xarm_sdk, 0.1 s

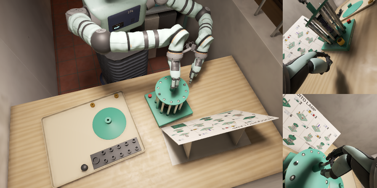R 578 14 255, 0 -4 -100, 84 -54 2, 28, tips 13 18 105, 20 58 105, 6 60 106. L 509 223 63, 0 0 -100, -77 64 0, 0, tips 28 -66 80, 24 -93 102, 4 -34 54. Base. Camera 905 -324 1000, -41 22 -89, 49 87 -1
right.set_servo_cartesian([577.9, 14.2, 254.6, 178.8, 1.6, 57.4])
right.set_gripper_position(300)
right.move_thumb(13.1, 17.9, 105.0)
right.move_index(20.4, 58.3, 105.3)
right.move_middle(6.0, 59.5, 105.5)
left.set_servo_cartesian([509.4, 223.0, 63.3, -179.7, 0.0, -130.0])
left.set_gripper_position(0)
left.move_thumb(27.6, -65.6, 79.6)
left.move_index(23.9, -92.7, 101.6)
left.move_middle(4.4, -34.1, 54.0)
base.move(0.0, 0.0, 0.0)

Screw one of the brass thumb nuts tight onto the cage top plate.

right.set_servo_cartesian([565.4, -0.2, 273.1, 178.9, 1.2, 64.4])
right.set_gripper_position(372)
right.move_thumb(13.1, 15.4, 104.9)
right.move_index(20.3, 62.6, 105.3)
right.move_middle(5.9, 64.0, 105.5)
left.set_servo_cartesian([509.2, 222.9, 63.3, -179.7, 0.0, -130.0])
left.move_thumb(27.5, -65.3, 79.8)
left.move_index(23.8, -92.5, 101.7)
left.move_middle(4.4, -34.1, 53.9)
base.move(-0.1, 0.0, 0.0)
